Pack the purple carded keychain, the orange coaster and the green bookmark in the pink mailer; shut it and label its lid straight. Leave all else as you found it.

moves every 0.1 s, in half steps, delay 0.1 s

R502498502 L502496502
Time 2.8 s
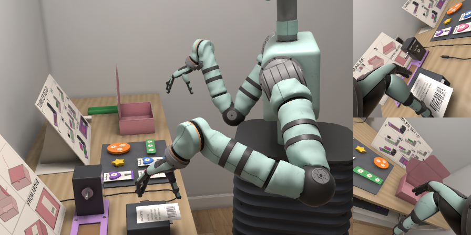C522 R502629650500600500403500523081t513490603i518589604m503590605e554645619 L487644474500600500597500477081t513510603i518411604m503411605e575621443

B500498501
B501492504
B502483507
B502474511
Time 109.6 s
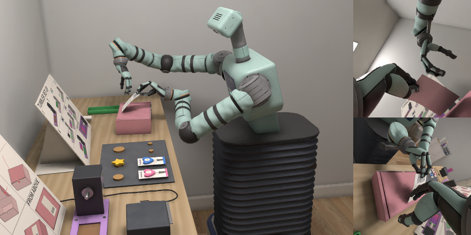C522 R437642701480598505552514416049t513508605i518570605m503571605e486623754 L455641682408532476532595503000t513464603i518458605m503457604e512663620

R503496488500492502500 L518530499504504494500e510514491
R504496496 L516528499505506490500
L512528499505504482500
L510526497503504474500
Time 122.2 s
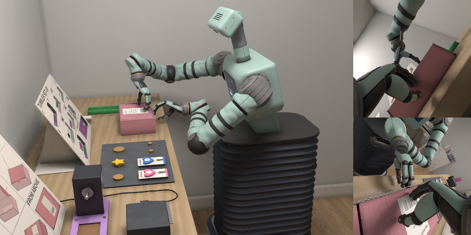C522 R458657687481598503558514420050t513508605i518570606m503571605e490638757 L475667682420557482559580492020t513477605i518444605m504444606e520673615

R483446517502504500500t500484499i499515498m500516500 L542470504t500517500i500484500m500484500
R478442529500510500500i498505499e496466506 L540456500t500518500i500483500m500483500
R474450543500518500500 L530446494t500518500i499483500m500482500
R473462556500526500500i499498501 L518440491t500516498i499488499m500484499e493492512
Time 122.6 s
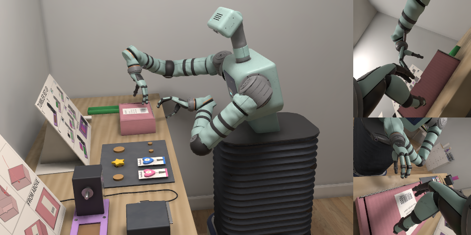C522 R454647691481598504555514418081t513492604i519591603m503588606e489631758 L483661683420557482559580492056t513494605i518426606m503427606e523676618

R471466560500528502500 L512438491i500491498e489488515
R471466562502528502500 L512440491m500495500e489488517
R473468560502528500500 L512450491e493490514
R475470553500526500500 L510462491e495492510
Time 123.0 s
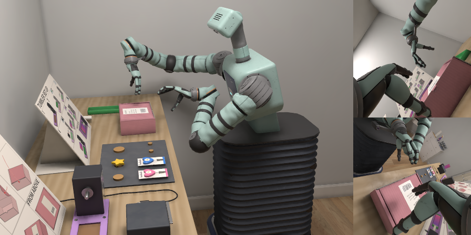C522 R447640705482598508538514408081t513490603i518589604m503589605e491625765 L486649682420557482559580492081t513510603i518413605m503411605e521674622

R480474543500520500500 L506478494e496494504
R488482531502514500500 Le498496500
R493490514
R500494502500502502500
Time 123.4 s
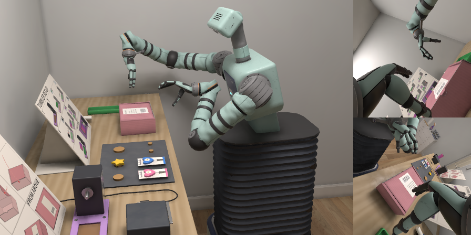C522 R443635715484598510523514404081t513490603i518589604m503589605e494621770 L487644681420557482559580492081t513510603i518412605m503410605e521673623

hold
hold
hold
R502498498
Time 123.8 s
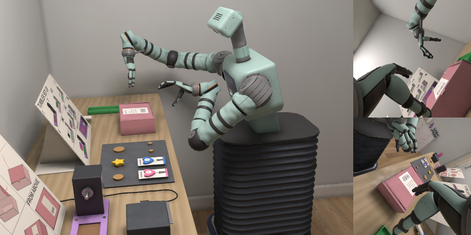C522 R442635715483598510522514403081t513490603i518589604m503589605e494621770 L487644681420557482559580492081t513510603i518412605m503410605e521673623

hold
hold
hold
hold
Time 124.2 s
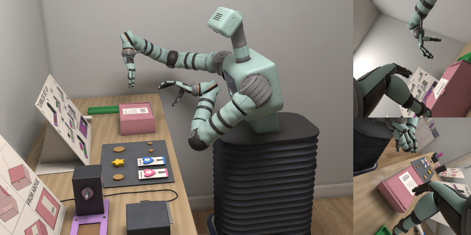C522 R442635715483598510522514403081t513490603i518589604m503589605e494621770 L487644681420557482559580492081t513510603i518412605m503410605e521673623

hold
hold
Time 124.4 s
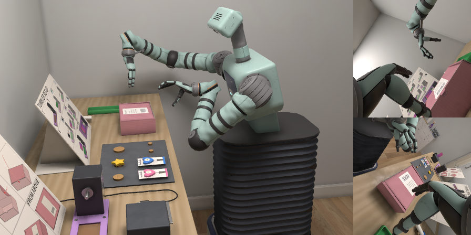C522 R442635715483598510522514403081t513490603i518589604m503589605e494621770 L487644681420557482559580492081t513510603i518412605m503410605e521673623

hold
hold
hold
hold
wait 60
done
